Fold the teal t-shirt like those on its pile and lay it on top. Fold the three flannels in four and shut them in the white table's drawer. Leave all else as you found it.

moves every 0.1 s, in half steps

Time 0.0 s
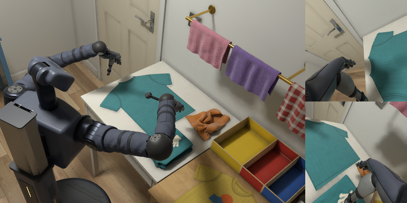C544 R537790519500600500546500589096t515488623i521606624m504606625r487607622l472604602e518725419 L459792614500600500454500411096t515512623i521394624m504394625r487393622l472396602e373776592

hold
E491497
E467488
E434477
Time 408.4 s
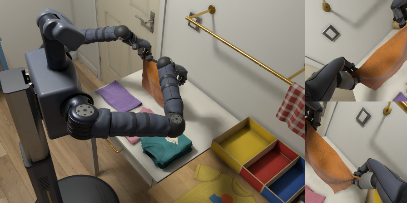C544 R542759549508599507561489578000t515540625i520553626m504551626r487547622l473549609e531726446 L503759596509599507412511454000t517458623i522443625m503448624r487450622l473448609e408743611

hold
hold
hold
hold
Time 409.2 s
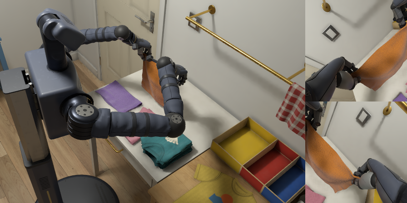C544 R542759549508599507561489578000t515540625i520553626m504551626r487547622l473549609e531726446 L503759596509599507412511454000t517458623i522443625m503448624r487450622l473448609e408743611

hold
hold
hold
hold
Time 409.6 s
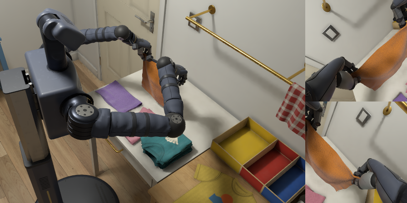C544 R542759549508599507561489578000t515540625i520553626m504551626r487547622l473549609e531726446 L503759596509599507412511454000t517458623i522443625m503448624r487450622l473448609e408743611

hold
hold
hold
hold
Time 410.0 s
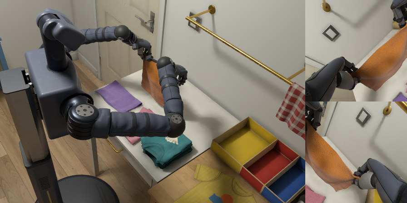C544 R542759549508599507561489578000t515540625i520553626m504551626r487547622l473549609e531726446 L503759596509599507412511454000t517458623i522443625m503448624r487450622l473448609e408743611

hold
hold
hold
hold
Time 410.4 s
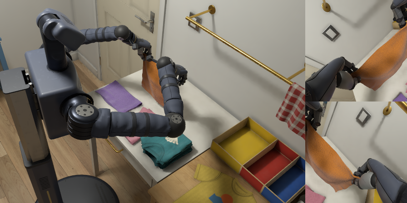C544 R542759549508599507561489578000t515540625i520553626m504551626r487547622l473549609e531726446 L503759596509599507412511454000t517458623i522443625m503448624r487450622l473448609e408743611

hold
R484494509502506504500 L481494514493496495500
R469490520505512506500 L461488529488492492500
R461488525507514507500 L450488534485492490500
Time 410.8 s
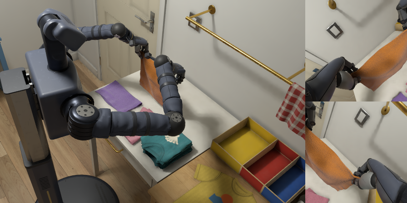C544 R538758551506599509566489575000t515540625i520553626m504551626r487547622l473549609e531727449 L498758599512599502414512450000t517458623i522443625m503448624r487450622l473448609e401741613

R461490522507514507500 L454490532484492492500e420458511
R466494518507514507500 L459492528484492492500e426454505
R473498515507512507500 L464494524487494491500
R474500514504508505500 L466498521492496494500
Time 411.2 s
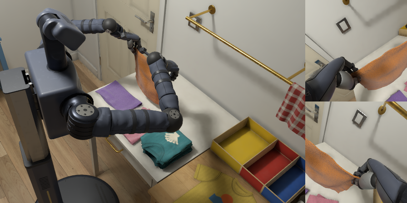C544 R531757556502599514573489567000t514540625i520553626m504551626r487547622l473549609e530728454 L490757605519598492417512445000t517458623i522443625m503448624r487450622l473448609e385732614

R471500514 L468500522
R471500514 L469502520
R474502514 L468502519
R478504511 L472502517i498513495
